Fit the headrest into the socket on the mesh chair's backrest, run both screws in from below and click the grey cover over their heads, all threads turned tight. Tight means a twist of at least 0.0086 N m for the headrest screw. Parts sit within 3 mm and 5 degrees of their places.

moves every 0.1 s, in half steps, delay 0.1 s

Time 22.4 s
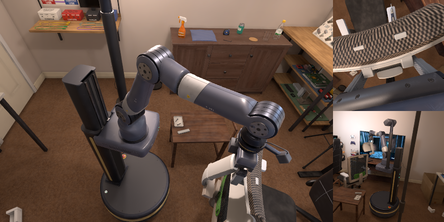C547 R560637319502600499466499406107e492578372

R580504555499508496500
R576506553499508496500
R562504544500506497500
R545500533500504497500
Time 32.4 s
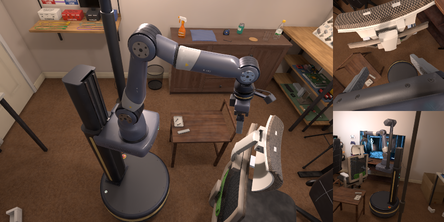C547 R575640368521597491465499406110e481571394

R451544610487424498500
R458540604486418496500
R461536595486418496460
R463534588485418495460
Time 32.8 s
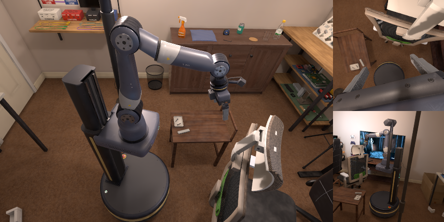C547 R564649393527596495519490402110e467568399

R462532584485418495460
R461526580483420493460
R463524578485418492460
R461522574485418492460
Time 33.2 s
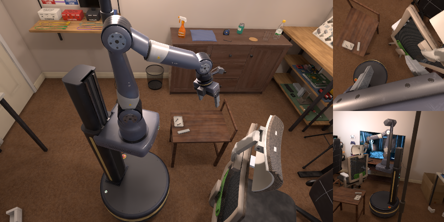C547 R555656412532595501571477434082e459568399

R462520571482420492460
R462516571481418490460
R463512570482420492465
R466508570482420492500
